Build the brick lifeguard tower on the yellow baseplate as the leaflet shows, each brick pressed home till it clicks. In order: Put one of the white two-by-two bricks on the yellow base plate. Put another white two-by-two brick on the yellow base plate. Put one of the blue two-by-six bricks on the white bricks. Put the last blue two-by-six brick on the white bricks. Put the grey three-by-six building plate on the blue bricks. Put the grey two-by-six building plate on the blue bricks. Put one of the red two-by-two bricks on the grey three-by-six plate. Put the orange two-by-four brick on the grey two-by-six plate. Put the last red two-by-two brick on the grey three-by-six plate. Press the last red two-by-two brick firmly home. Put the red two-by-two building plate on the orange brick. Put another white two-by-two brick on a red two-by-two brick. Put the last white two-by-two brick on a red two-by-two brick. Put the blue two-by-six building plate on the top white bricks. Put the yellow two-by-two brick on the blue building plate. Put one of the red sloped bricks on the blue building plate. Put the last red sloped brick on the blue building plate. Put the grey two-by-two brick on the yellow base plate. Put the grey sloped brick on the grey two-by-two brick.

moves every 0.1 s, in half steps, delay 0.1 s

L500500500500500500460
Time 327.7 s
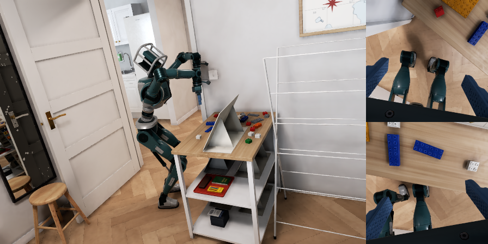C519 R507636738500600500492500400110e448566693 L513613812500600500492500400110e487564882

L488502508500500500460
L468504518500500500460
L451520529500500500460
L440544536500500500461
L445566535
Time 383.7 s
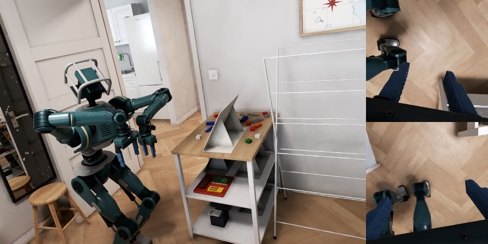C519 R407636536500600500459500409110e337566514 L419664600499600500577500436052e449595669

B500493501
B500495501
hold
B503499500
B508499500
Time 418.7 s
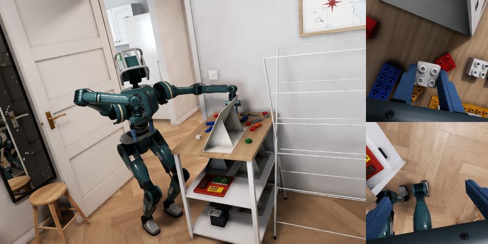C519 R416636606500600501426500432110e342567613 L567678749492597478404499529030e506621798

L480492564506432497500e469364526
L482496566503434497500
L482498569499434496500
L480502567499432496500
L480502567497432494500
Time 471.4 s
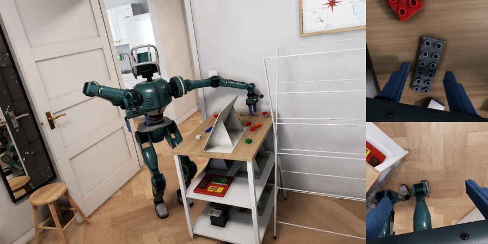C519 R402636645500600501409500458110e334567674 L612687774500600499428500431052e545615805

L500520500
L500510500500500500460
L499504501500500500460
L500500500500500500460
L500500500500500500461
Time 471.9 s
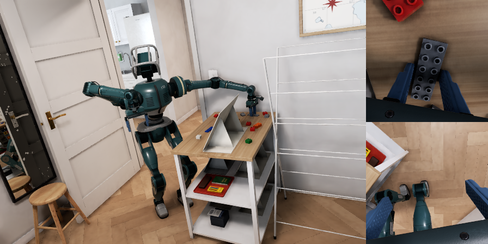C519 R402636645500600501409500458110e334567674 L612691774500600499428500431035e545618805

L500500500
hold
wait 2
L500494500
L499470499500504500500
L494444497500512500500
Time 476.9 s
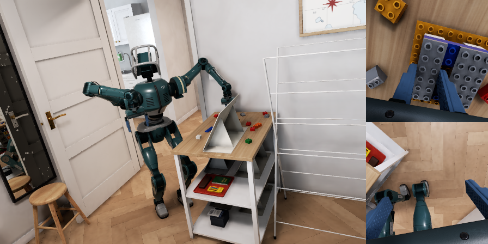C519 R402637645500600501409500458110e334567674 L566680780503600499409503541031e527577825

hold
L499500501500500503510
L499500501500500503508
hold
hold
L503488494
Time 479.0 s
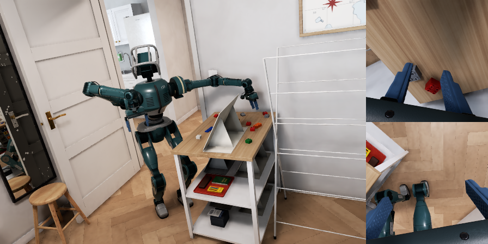C519 R402636645500600501409500458110e334567674 L615671753524597499472508596043e546614804

L577526557509530489500
L566532551507524490500
L551534540505518493500
L532534525503512494500
L518526513503506494500
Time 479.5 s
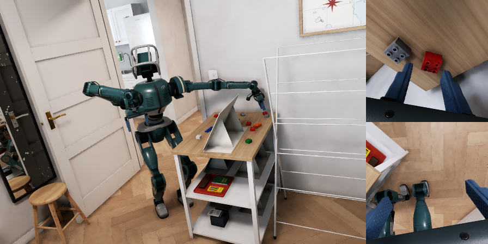C519 R402636645500600501409500458110e334567674 L632679766530595499495503600043e547622798

L507512505
L501502501
hold
hold
L511512503500500500509
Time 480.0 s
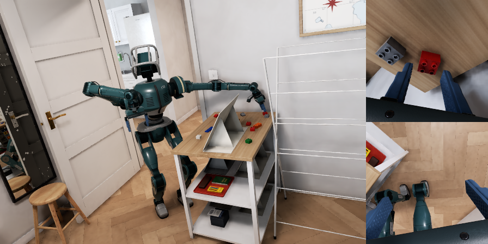C519 R402636645500600501409500458110e334567674 L633682767532595499497502600043e547623797

L518524505
L511530500500502500500
L503526500
L499518501
L500510500500500500460
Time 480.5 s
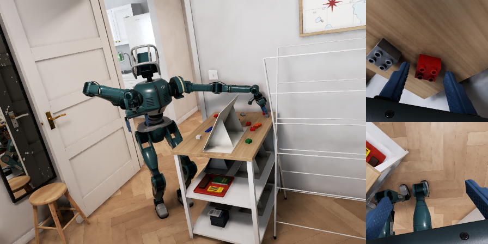C519 R402636645500600500409500458110e334567674 L635688767532595499498502600052e547627792

L501504499500500500460
L500502500500500500460
L500500500500500500460
L500498500500500500467
L500500500
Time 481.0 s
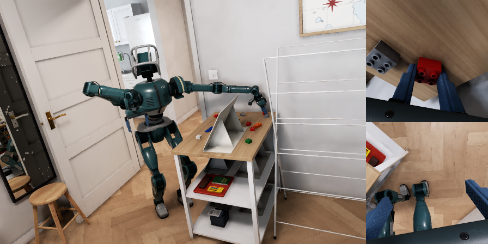C519 R402636645500600501409500458110e334567674 L635689767532595499498502600031e547627791

L500496500500498500500
L497472500500496500500
L493444498499494501500
L475426493499486501500
L455422487500480503500
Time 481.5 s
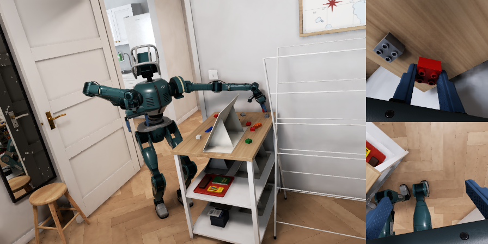C519 R402636645500600501409500458110e334567674 L634681767532595500494502600030e547625794

L436428483498476504500
L422438480497472506500
L409450481498468504500
L402462482500464506500
L400472486500464506500
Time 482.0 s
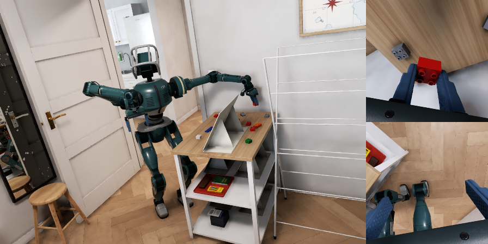C519 R402636645500600501409500458110e334567674 L614663762529596507468502595030e544606809

L398478493498462504500e479440525
L395484501500460503500e475444526
L395490510500460503500e474448524
L394496521500460503500
L398502528501462501500
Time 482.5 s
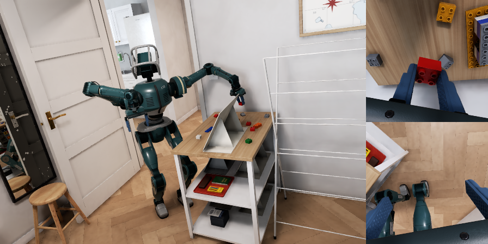C519 R402636645500600501409500458110e334566674 L586658763522596516437502577030e538589816

L399508535503464500500
L404514540503464500500
L409524546503468500500
L413532547503472500500
L426540541500476500500
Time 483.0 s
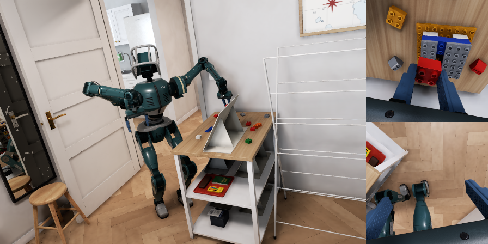C519 R402637645500600501409500458110e334566674 L560663774517595525415501553030e528576822

L443544533500482500500
L465544521503488500500
L483540511501492499500
L493524504500496500500
L497508500
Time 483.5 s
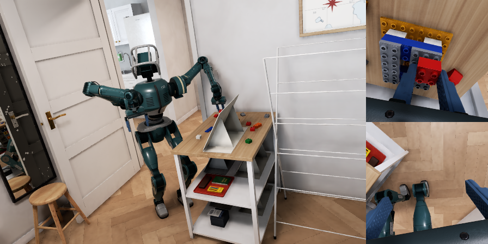C519 R402637645500600501409500458110e334566674 L548674780514595528409501541030e527574822

L500500500
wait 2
L500504500
L500508500
L501508501
L501506501
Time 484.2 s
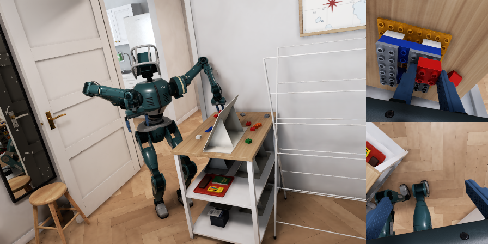C519 R402636645500600501409500458110e334566674 L548675781514595528409501541030e528575822

L500506500
L499508499
L500514500
L499520501
L500526503
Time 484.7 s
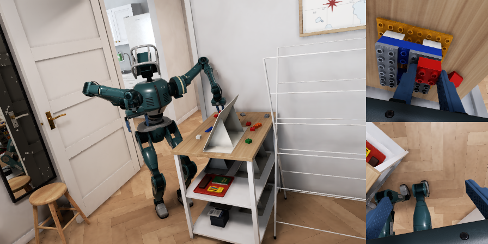C519 R402636645500600500409500458110e334566674 L549676781514595528409501541030e529576822

L500530503499500501500
hold
hold
L499520501
L500512500
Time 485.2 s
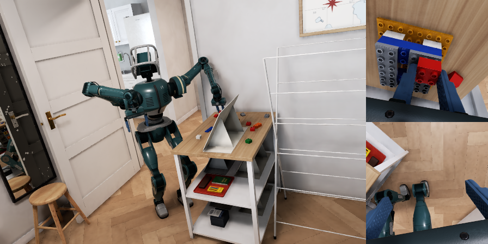C519 R401637645500600501409500458110e334566674 L549676781514595528409502541030e529576822

L500510500
hold
L500510500500500500500
hold
hold
L500504500
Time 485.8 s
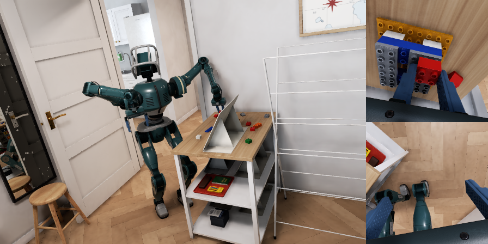C519 R402636645500600501409500458110e334567674 L549676781514595528409501541030e529576822

L500498500
L499498499
hold
hold
L499502501
L497504500
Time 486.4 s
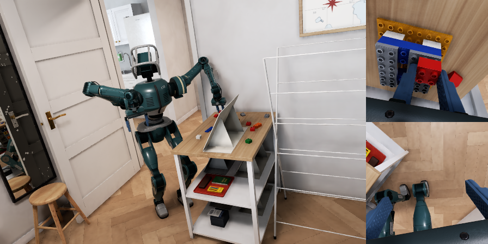C519 R402636645500600501409500458110e334566674 L549675781514595528409501541030e528575822

hold
hold
L501500499
L503500500
hold
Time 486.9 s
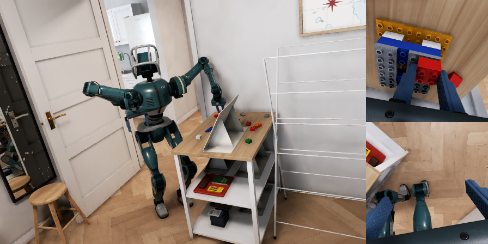C519 R402636645500600500409500458110e334566674 L548676780514595528409501541030e529576822

L500502503
hold
L499502501
L500506500
L500512500
L500518500
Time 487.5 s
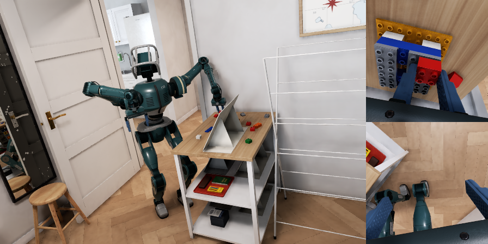C519 R402636645500600501409500458110e334566674 L548676781514595528409501541030e529576822

L500522503
L500522503
hold
L500520503
L500512500
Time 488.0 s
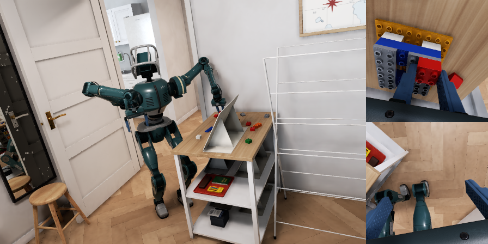C519 R401637645500600501409500458110e334566674 L548677781514595528409501541030e529576821

L500504500
L500502500
hold
hold
L500502500500500500510
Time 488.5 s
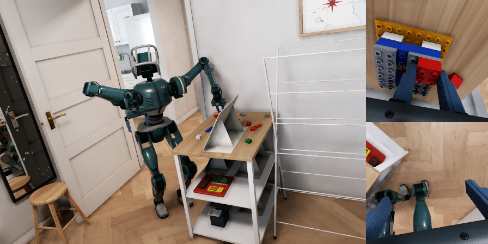C519 R402636645500600501409500458110e334567674 L548677781514595528409501541030e529576821

L500502500501500501509
hold
L500500500
L499484499
L499458493497500500500
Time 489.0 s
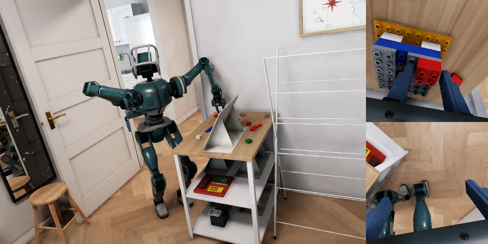C519 R402636645500600500409500458110e334566674 L548677781513595529409500541039e529576821

L490446468496500501513
L476454435496500501500
L467468411494500503500e539548486
L462480402493500504500
L459486399493500504500
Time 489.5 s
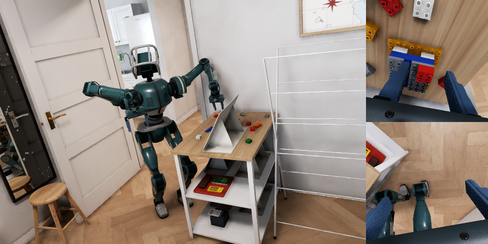C519 R402637645500600501409500458110e334567674 L543665766512596524409501541052e531578821

L455488400491500505500
L449490403488500505500
L442494407488498505500e543668417
L437496411490498504500e528650398
L430496412490500504500e517600389
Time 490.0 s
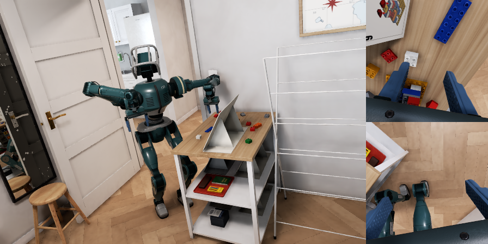C519 R402636645500600500409500458110e334567674 L528662740507598516409500541052e545613805

L423496416488502505500e510556390
L418498423488500505500e506528397
L415498431490500504500e501510398
L412500437490500504500e497498402
L409504440491500505500e493488403
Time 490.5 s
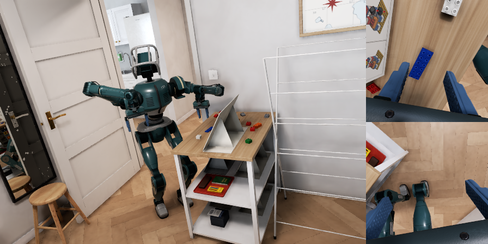C519 R402636645500600500409500458110e334566674 L506661719504600506409501541052e548628775

L409506445491500505500e488478408
L416510453493500504500e485476416
L429516462496500504500e480482428
L452516474496500504500e486492456
L479508489
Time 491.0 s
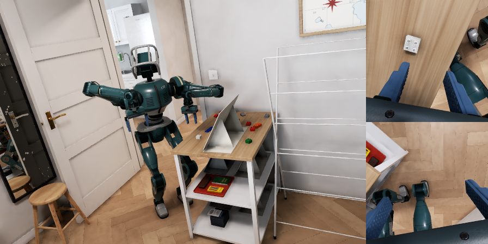C519 R402637645500600501409500458110e334566674 L484664706501600501409501541052e543623751

hold
hold
hold
B499501498
B494506494
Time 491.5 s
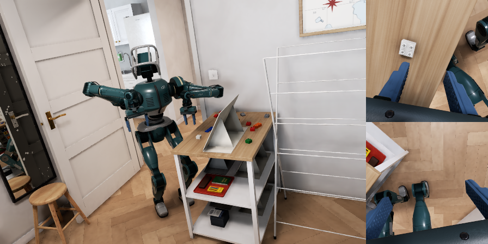C519 R402636645500600501409500458110e334567674 L483664706500600500409501541052e543623749

B488513487
B482520481
B477525475
B473530470
B471533467
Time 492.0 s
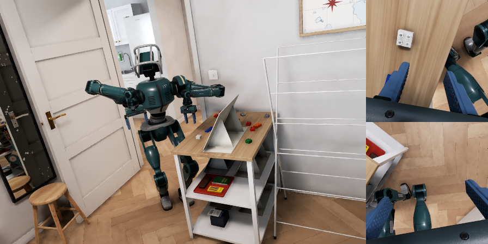C519 R399637658500600501407500464110e333567689 L483664713500600500412500547052e546623752

B469535466
B469534466
B471533467
B473530470
B476527474
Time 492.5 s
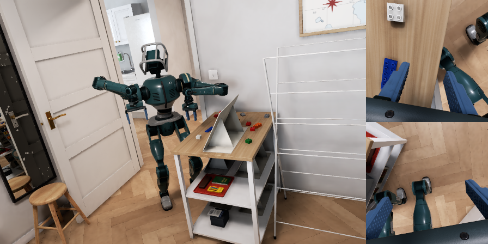C519 R396636684500600500403500476110e334567723 L487664728500600500419501558052e553623758

B481522478
B486515484
B492508491
hold
hold
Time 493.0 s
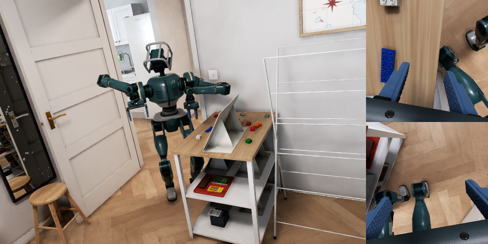C519 R395636697500600500402500482110e337567742 L489664735500600499422501563052e558623761

B500500500
Le497512500
Le493528501
Le490534501
hold
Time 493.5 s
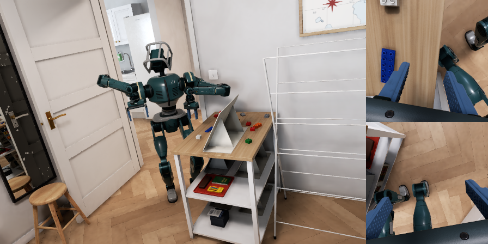C519 R395636697500600500402500482110e337567742 L489664734500600500422500563052e557626761

hold
hold
L515482481499506499500e507474499
L531462460497510497500e517440501
L543450449499512496500e520422504
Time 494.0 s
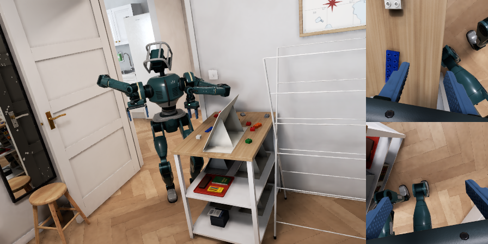C519 R395637697500600501402500482110e337567742 L491661732501600499424502565052e557626761

L549444444497514494500e517428506
Re499502499 L552438441496514496500e510436507
Re500500497 L553434443495514494500e507444507
L555434447493514493500e503450506
L557434453493514493500e504452510
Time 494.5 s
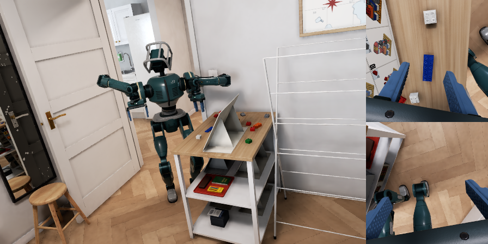C519 R395636697500600500402500482110e337567742 L505645716505600495434507575052e561608762

L561432457492512491500e505452514
L565432462491510490500e506446521
L571436468491510490500e508460523
L573438473492510491500e510474526
L579446479492508491500
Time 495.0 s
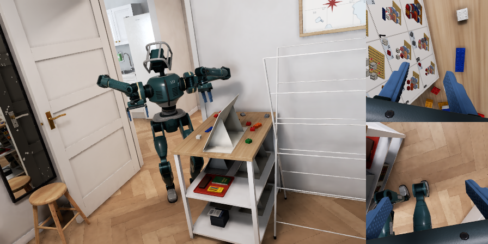C519 R395637697500600501402500482110e337567742 L522626706512598486443518580052e563595767

L586450484492506491500
L591456487492504494500
L591462490492504494500
L595470491493502493500
L597476493495502494500
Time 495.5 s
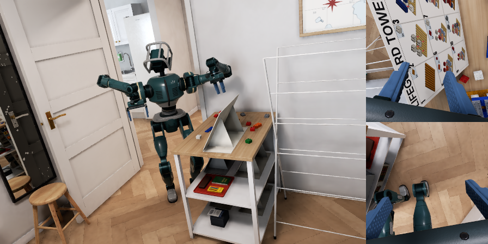C519 R395636697500600500402500482110e337567742 L547614701517596478449527582052e566593774

L596482495496502496500
L598488497496502496500e509498522
L598496497e508498520
L598502500497500497500
L596512501
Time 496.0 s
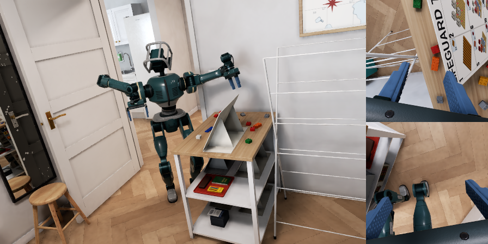C519 R395636697500600500402500482110e337567742 L574610700520595475451532581052e569593780

L595522502
L590534504501498501500
L585546506503496503500
L575560507504496502500
L565570508506496503500
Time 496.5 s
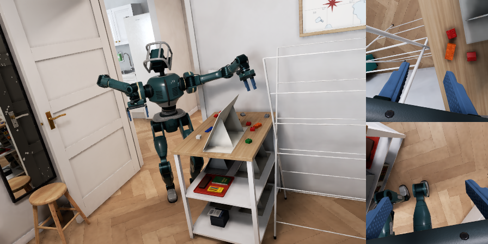C519 R395637697500600501402500482110e337567742 L599619701519595476449530581052e570596781

L548582510507496507500
L535590511508496509500
L521594514510496507500
L507596513510496507500
L498598513508496509500
